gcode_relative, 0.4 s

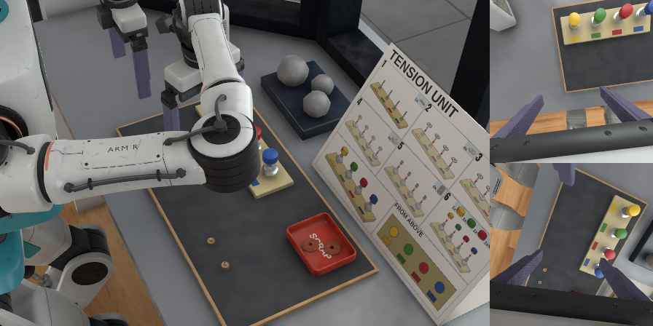R 399 -35 165, 0 0 -100, 92 39 0, 128. L 305 160 174, 0 0 -100, 14 -99 0, 128. Base. Camera 164 -927 1066, 22 64 -73, 95 -32 1

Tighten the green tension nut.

M2
